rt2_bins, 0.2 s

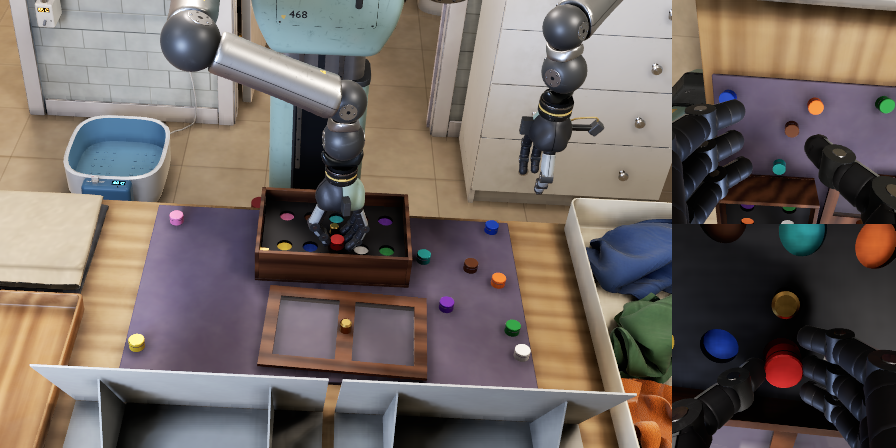R 425 38 85, 0 1 -100, -21 98 1, 23, tips 0 -21 146, 23 18 147, 0 19 147, -23 18 147. L 405 406 233, -1 0 -100, 100 -3 -1, 43, tips 0 24 145, 23 -35 147, 0 -36 146, -23 -30 146. Base. Camera 1822 -46 1314, -76 4 -65, 1 100 6

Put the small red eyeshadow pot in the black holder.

0 127 127 128 128 128 128 238 128 128 128 128 128 128 128 128 128 128 128 128 128 128 128 128 128 128 169 128 128 128 128 128 128 128 128 128 128 128 128 128 128 128
